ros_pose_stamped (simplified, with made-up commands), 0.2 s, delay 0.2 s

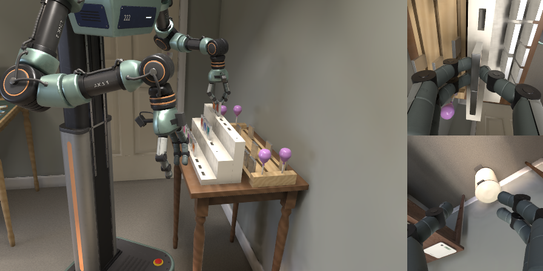R 411 -338 265, 21 0 -98, 0 100 0, 56, tips 0 -37 145, 12 36 146, -12 36 146. L 317 364 244, 8 7 -99, -84 -53 -11, 5, tips 0 12 145, 12 -10 147, -12 -10 146. Base. Camera 692 -994 630, -28 89 -37, 94 33 6
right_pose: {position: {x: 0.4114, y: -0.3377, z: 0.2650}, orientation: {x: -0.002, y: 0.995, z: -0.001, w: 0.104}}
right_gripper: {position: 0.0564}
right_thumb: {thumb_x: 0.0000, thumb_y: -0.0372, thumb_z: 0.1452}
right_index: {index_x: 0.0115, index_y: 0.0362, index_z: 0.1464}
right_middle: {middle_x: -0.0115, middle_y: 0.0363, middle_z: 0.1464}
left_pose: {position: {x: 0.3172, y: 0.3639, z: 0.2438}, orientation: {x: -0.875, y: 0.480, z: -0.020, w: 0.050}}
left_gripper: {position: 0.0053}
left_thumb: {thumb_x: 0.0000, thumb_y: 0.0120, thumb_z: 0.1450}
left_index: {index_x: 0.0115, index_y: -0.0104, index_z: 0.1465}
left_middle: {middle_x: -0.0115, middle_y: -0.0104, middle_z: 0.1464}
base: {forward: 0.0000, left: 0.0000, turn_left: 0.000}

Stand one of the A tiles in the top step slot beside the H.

right_pose: {position: {x: 0.4116, y: -0.3377, z: 0.2649}, orientation: {x: -0.002, y: 0.995, z: -0.001, w: 0.104}}
right_gripper: {position: 0.0565}
right_thumb: {thumb_x: 0.0000, thumb_y: -0.0375, thumb_z: 0.1447}
right_index: {index_x: 0.0115, index_y: 0.0365, index_z: 0.1462}
right_middle: {middle_x: -0.0115, middle_y: 0.0365, middle_z: 0.1462}
left_pose: {position: {x: 0.3174, y: 0.3639, z: 0.2370}, orientation: {x: -0.876, y: 0.480, z: -0.020, w: 0.050}}
left_gripper: {position: 0.0105}
left_thumb: {thumb_x: 0.0000, thumb_y: 0.0152, thumb_z: 0.1453}
left_index: {index_x: 0.0115, index_y: -0.0135, index_z: 0.1467}
left_middle: {middle_x: -0.0115, middle_y: -0.0135, middle_z: 0.1466}
base: {forward: 0.0001, left: -0.0001, turn_left: 0.000}
